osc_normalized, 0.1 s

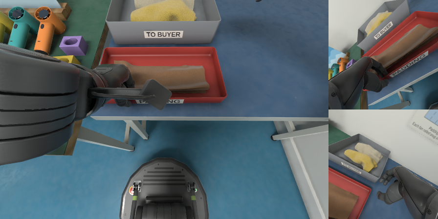R 558 -181 973, 0 21 -98, 100 1 0, 26, tips 15 26 124, 24 68 125, 6 67 125, -10 40 66, -21 39 60. L 404 94 810, 0 0 -100, -100 0 0, 7, tips 15 -35 124, 24 -57 126, 7 -57 125, -10 -43 56, -22 -42 51. Base. Head 0 45. Camera 257 -1 1083, 39 0 -92, 0 -100 0

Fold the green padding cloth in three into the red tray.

[0.000, 0.000, 0.000, 0.000, 0.000, 0.000, 0.46, 0.000, 0.000, 0.000, 0.000, 0.000, 0.000, 0.000, 0.000, 0.000, 0.000, 0.000, 0.000, 0.000, 0.000, 0.000, 0.000, 0.000, 0.000, 0.000, 0.000, 0.000, 0.58, 0.000, 0.000, 0.000, 0.000, 0.000, 0.000, 0.000, 0.000, 0.000, 0.000, 0.008, 0.026, 0.006, 0.008, 0.026, 0.000, 0.000, 0.000, 0.000, 0.000]
